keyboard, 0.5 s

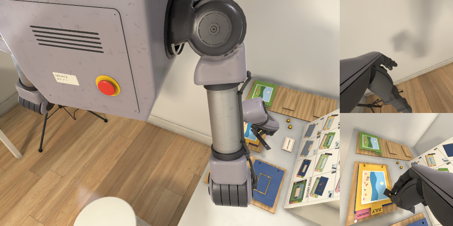R 304 798 634, -11 99 6, 90 8 42, 3, tips 15 39 123, 21 56 124, 5 59 125, -12 42 56, -28 39 51. L -383 726 1026, 0 100 0, -28 0 -96, 96, tips 15 12 123, 26 -105 124, 5 -106 125, -16 -106 122, -40 -102 103. Base. Camera 1619, -4 73 69, 100 5 0

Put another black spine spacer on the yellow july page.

R> d57 f10 w90 k1 q28 l6 x3
